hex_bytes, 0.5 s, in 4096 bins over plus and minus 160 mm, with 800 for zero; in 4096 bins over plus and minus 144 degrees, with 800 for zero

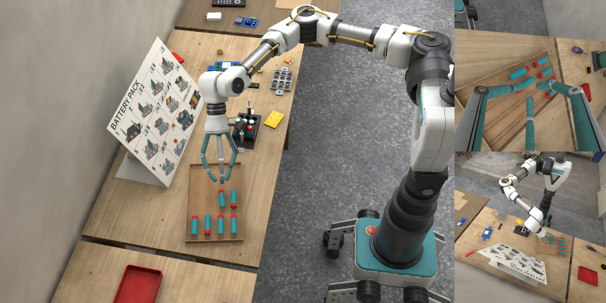R -96 1292 897, 2 77 -63, -79 -38 -48, 27, tips 0 -20 200, 18 10 200, -18 10 200. Base. Camera 2176, -5 79 61, 100 6 0

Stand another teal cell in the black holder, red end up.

7D180789180780781ED7A800800800800800800800800800800800800
